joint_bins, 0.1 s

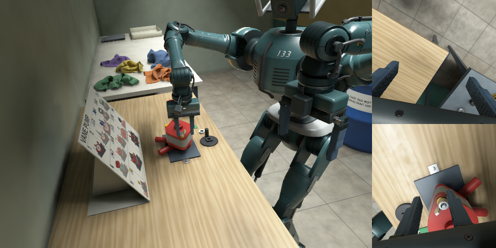R joints 110 19 -113 93 -71 74 2, 464 -54 117, 0 -1 -100, 91 -42 1, 40. L joints -16 125 26 97 124 -92 21, 406 389 289, 0 0 -100, 0 100 0, 110. Torso joints 352. Base. Camera 850 689 624, -41 -77 -49, -86 50 -8

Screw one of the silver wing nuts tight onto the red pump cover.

129 132 127 132 127 127 128 92 128 128 128 128 128 128 128 255 128 128 128 128
